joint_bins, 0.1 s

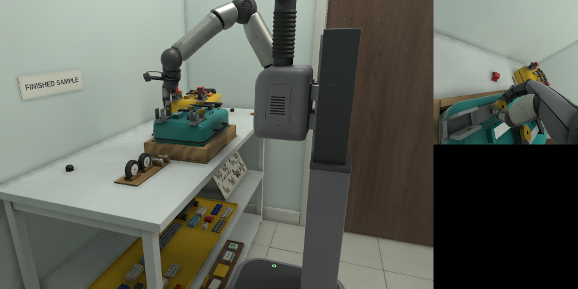R joints 155 -4 34 105 -55 -65 118, 467 -39 924, 0 0 -100, 57 -82 0, 16, tips 17 26 104, 19 53 105, 5 55 105, -9 36 47. Torso joints 637. Base. Camera -98 977 1153, 33 -89 -31, -94 -34 -1

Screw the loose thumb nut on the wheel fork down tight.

128 128 128 128 128 128 128 7 125 112 135 129 137 132 128 137 132 128 128 128 128 128 128 128
